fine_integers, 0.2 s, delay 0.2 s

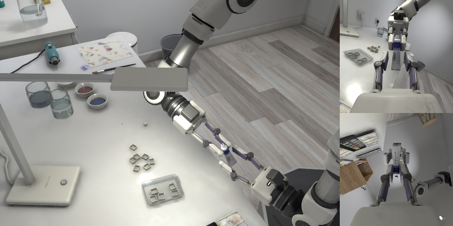R 572 -57 893, -38 86 -34, -90 -27 33, 16. L 555 -34 866, 35 -93 10, -89 -29 36, 40. Camera 909 375 1462, -32 -69 -65, -91 42 -1
57243,-5727,89303,-16411,15523,14692,1592,55476,-3423,86592,14660,-6609,12447,4037

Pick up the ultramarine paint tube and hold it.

57257,-5766,89327,-16413,15532,14692,1016,55501,-3420,86568,14589,-6634,12506,1373
